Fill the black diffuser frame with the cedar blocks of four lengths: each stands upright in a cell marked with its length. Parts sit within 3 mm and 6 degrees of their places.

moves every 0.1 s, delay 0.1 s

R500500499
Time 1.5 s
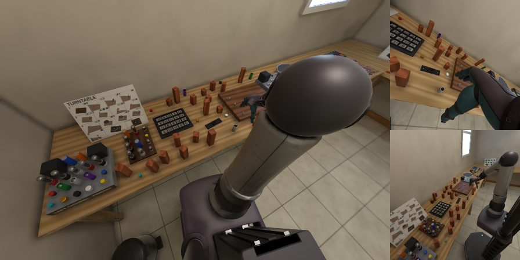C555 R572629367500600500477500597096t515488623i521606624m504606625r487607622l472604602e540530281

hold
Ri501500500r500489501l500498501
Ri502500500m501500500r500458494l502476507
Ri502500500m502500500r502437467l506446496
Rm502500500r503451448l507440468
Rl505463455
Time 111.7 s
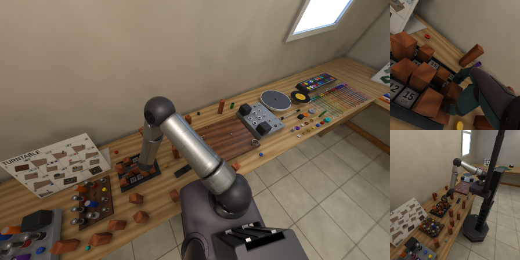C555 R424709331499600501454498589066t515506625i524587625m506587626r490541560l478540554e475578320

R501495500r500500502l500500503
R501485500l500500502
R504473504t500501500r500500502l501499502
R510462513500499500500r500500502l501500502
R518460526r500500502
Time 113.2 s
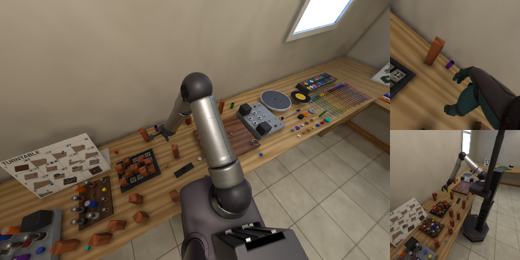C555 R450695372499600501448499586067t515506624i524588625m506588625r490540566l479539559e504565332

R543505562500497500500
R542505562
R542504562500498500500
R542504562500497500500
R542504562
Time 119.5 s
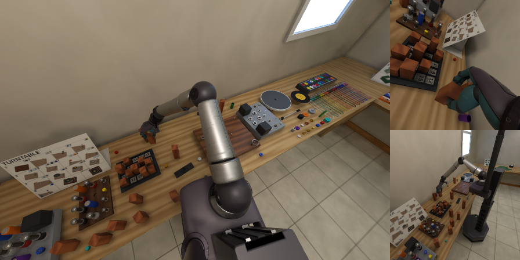C555 R423690366500600500402500480035t515520624i524569625m506570625r490542556l478542551e509581343

R454499451499481500500
R461501458500484500500
R470502467500488500500
R482502479
Rt503520496r500501499
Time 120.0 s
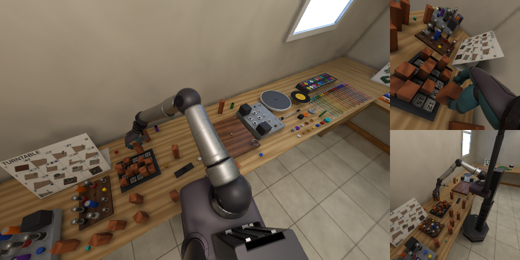C555 R406690348500600500410500456035t515520624i524569625m506570625r490542556l478542551e496586339

hold
hold
hold
R500503498499499500500
R500509497499498500500
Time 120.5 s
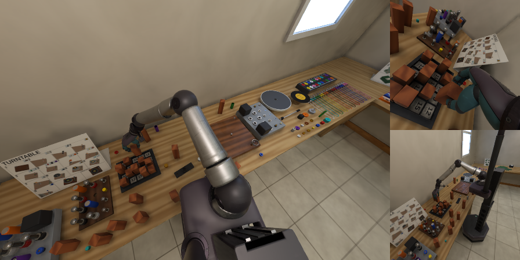C555 R403691346500600500411500454035t516520625i524570625m506569625r490543556l478542551e493586339

R500518497
R501526498t500520495m499491497
R501529499500499500500
R502530499
R501526499
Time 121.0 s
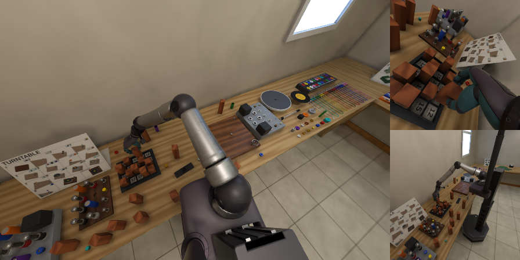C555 R403698345500600499412500452035t516520624i524570625m506570625r490543556l478542551e492593340

R502523499
R501519499
R501516499
R501511499
hold
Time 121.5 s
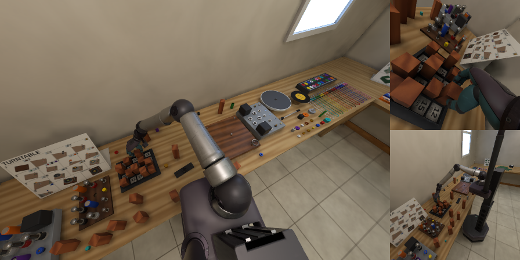C555 R403708345501600499412500452035t516520624i524570625m506570625r490543556l478542551e490600341

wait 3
Rt500510498i500495499m500495499
R501498499t500501500i500499500m500499500
Rt500498500i500502500m500502500
Rt500497500i500505500m500504500
Rt500491500i500512500m500512500r500499502l500499501
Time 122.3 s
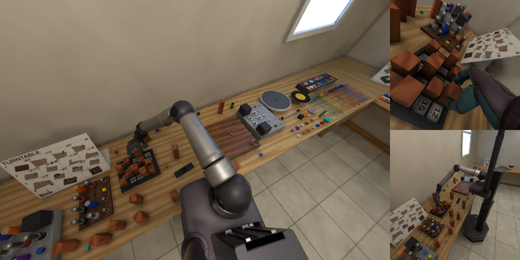C555 R403709345500600499412500452038t515518625i524571626m506570626r490543556l478542551e490601341

Rt500485500i500516500m500517500r500498506l501497503
Rt500490500m500513500r500499504l501498505
Rt500496500r500497504
Rr500499505l500500502
Rl500501503
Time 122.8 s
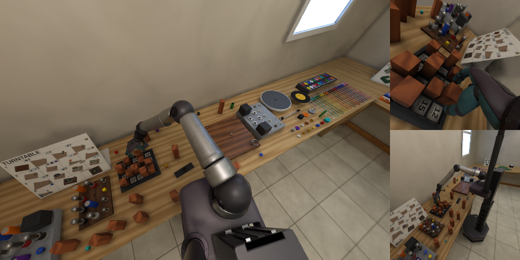C555 R403709345500600499412500452068t515505625i524588626m506588626r490541561l479539555e490601341

Rr500501503
R502499500r500500502l500500502
Rl500500501
hold
Rl501499501
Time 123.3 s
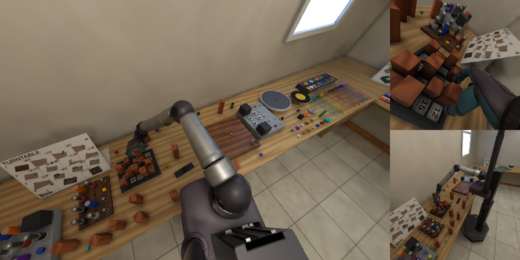C555 R403709345500600499412500452068t515505625i524588625m506588626r490540566l478540558e490601341

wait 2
R501489499
R502479498
R503464494
R505456487500499500500
R509459471500497500500e508458490
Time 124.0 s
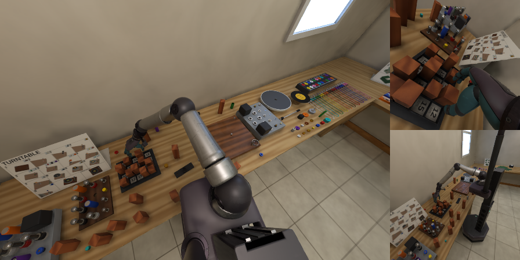C555 R403702344500600499412500452068t515505625i524588625m506588626r490540566l479539559e491597341

R514468454500496500500e507460489
R517480440500495500500e506464488
R519487434500494500500
R520492432500493500500
R520494431500493500500
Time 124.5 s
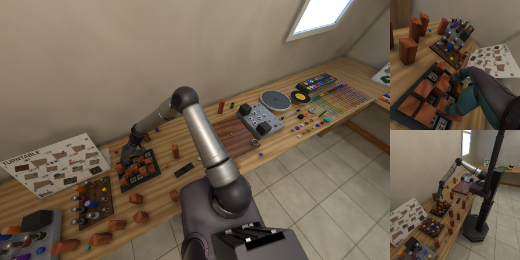C555 R408692325500600499416500447068t515505625i524588625m506588626r490540566l479539559e494581337

R520495431500493500500
R520496431500493500500
R520497431500493500500
R521498431500493500500
R521499431500493500500
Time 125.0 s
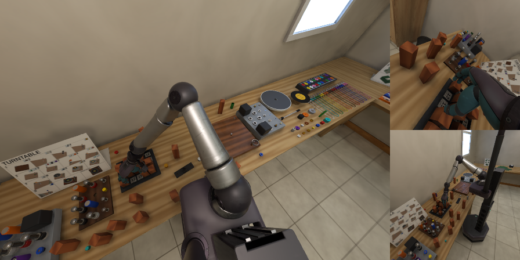C555 R415690301500600500420500439068t515505625i524588625m506588626r490540566l479539559e493574332

R520499432500493501500
R520500432500493500500
R520501432500493500500
R520503432500494500500
R520505434500494500500
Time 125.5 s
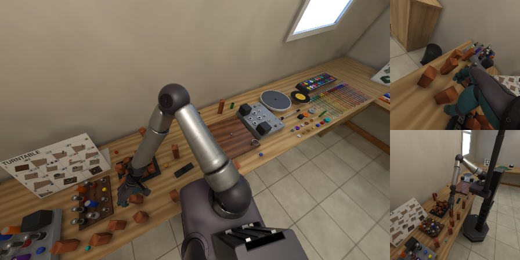C555 R423691271500600500427500431068t515505625i524588625m506588626r490540566l479539559e487570325

R517508445
R513510458500497500500
R509508475500498500500
hold
hold
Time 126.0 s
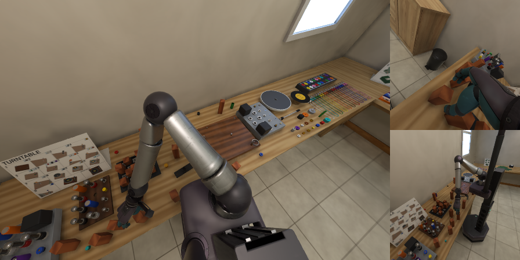C555 R429694254500600500431500428068t515505625i524588625m506588626r490540566l479539559e478571317

hold
R501500499
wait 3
R501507499t500504500i500495500m501495500
R500515499
R500522499t500504500i500495500m500495500
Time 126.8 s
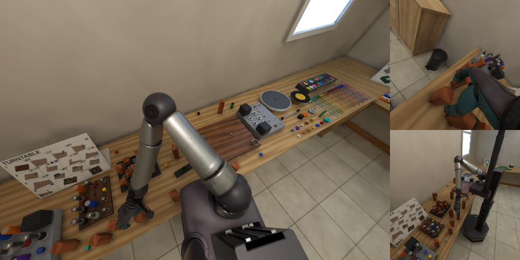C555 R429695253500600500431500428066t515506625i524587625m506587626r490540566l479539559e477572317

R500525499500500501500t500504500i500495500m500495500
R501522499t500504500i500495500m500495500
R501517499t500504500i500495500m500494500
R501510499t500504500i500495500m500494500
Rt499504500i500495500m500494500
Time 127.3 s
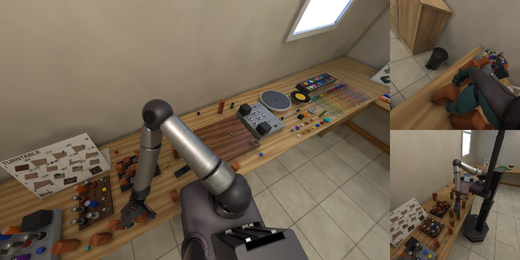C555 R429703252500600500431500428051t516512625i524578626m506578626r490540566l479539559e473581319

Rt499504500i500495500m500494500
Rt500504500i500495500m500494500
Rt500505500i500495500m500494500
Rt500501500i500494500m500494500
Ri500494500m500500499
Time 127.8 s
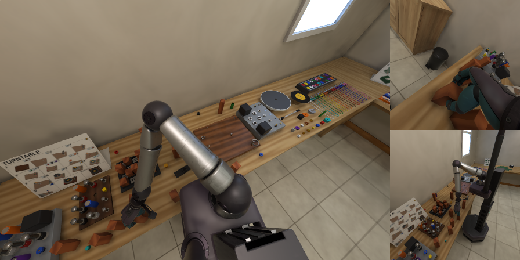C555 R429705252500600500431500428038t515517625i524570626m506570626r490540566l479539559e472582320

Rt500506499i500498499m500497498
Rt501515498i499497499m500495498r500501498l500501498
Rt502522496i499494498m499491498r500500497l500500497
Rt502521496i499491498m499490497
Rt502521495i499490497m499489496r500500497l501500498
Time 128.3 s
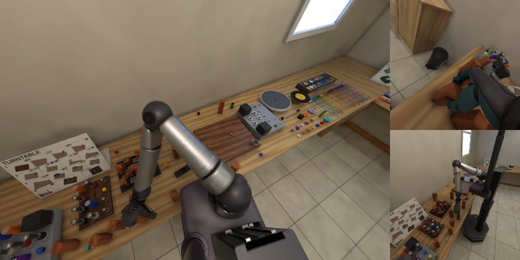C555 R429705252500600500431500428035t515518625i524569626m506569626r491540564l479539557e472582320

R501498500r500500497l501501498
R501490500l501501498
R501479500t501521496r499500497l500500498
R501464501500502500500
R500450502500503500500r500501497l500500498
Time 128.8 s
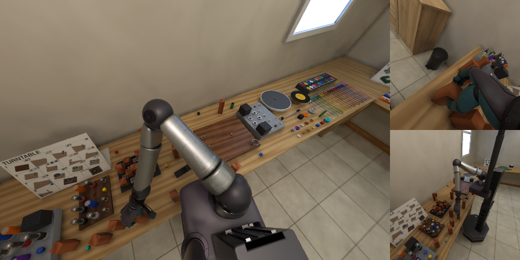C555 R429701253500600500431500428035t515519625i524568625m506568625r490540560l479540554e473580319

R498440506500505500500
R495435510500506500500
R491435517500507500500r499501498l500501499
R487437524500507500500
R483444533500507500500e538461484
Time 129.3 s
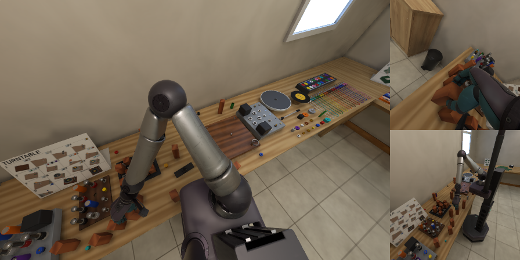C555 R427680256499600500426500432035t515518625i524568625m506568625r490541557l479540552e485559313

R478452542500507500500r500502499l500501499e531472488
R474465549500507500500e520484495
R470476555500508501500e511495502
R468487558500508501500e501505508
R468495560500508501500e495512512
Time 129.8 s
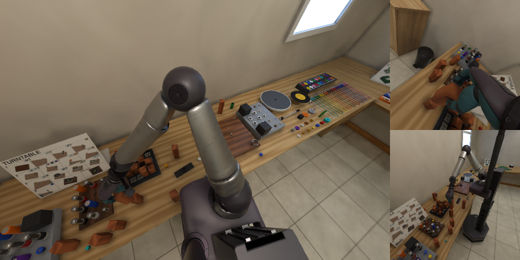C555 R416662274499600500419499441035t515518625i524568625m506568625r490543556l478542551e497548309

R468502560500507500500
R468509559500507500500
R470519555500506500500
R474528548500506501500
R482533535501505501500
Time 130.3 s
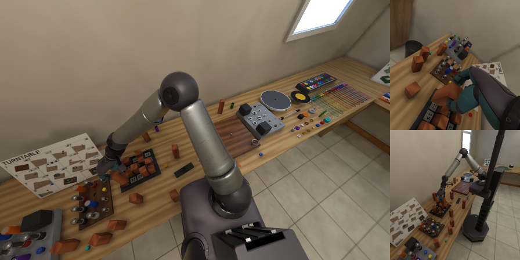C555 R403665298499600499414499449035t515518625i524568625m506568625r490543556l478542551e493555315

R490532520
R497522509
hold
Rt500521495m500490497
R501500499
